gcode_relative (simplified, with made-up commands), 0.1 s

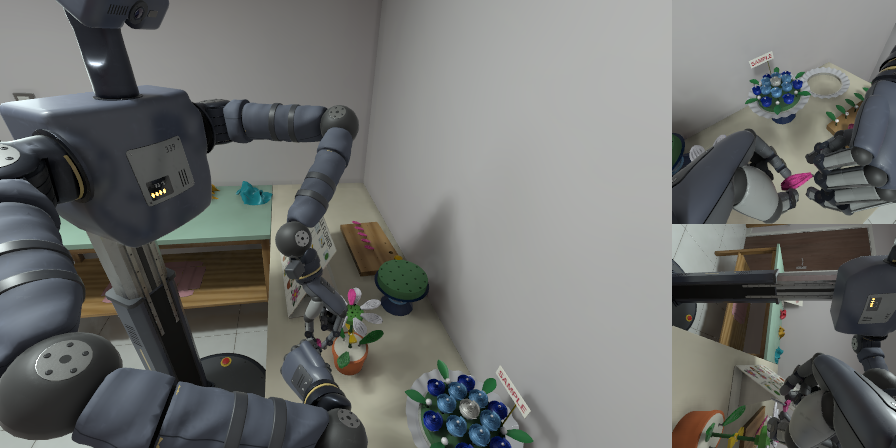R 511 -84 252, -1 79 -62, -98 11 16, 18, tips 15 24 124, 15 70 125, 6 44 74, -10 40 66, -22 40 59. L 502 -44 259, -6 -43 -90, -93 -31 21, 6, tips 15 -30 124, 16 -59 126, 7 -44 71, -10 -41 63, -22 -39 57. Base. Camera 664 -408 802, -30 79 -53, 92 38 5

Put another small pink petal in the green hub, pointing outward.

T1 G91 G1 X0.5 Y-5.0 Z4.0 A0.0 B0.0 C0.0 S17.5
T2 G91 G1 X0.0 Y0.0 Z0.0 A0.0 B0.0 C0.0 S0.0
